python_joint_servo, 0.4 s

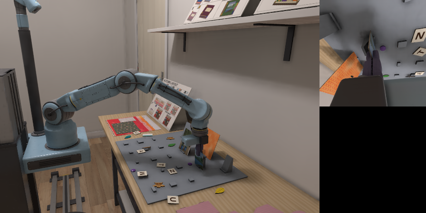R joints 37 61 -1 55 -17 73 31, 612 -411 77, 4 0 -100, -100 0 -4, 1. Torso joints 500. Base. Camera 114 -1167 541, 37 89 -28, 93 -38 0
arm.servo_j([0.639, 1.064, -0.021, 0.957, -0.305, 1.281, 0.541])
arm.gripper.move(0.001)
torso.move(0.500)
base.move(0.000, 0.000, 0.000)

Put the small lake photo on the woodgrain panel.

arm.servo_j([0.639, 1.059, -0.021, 0.950, -0.306, 1.291, 0.537])
arm.gripper.move(0.000)
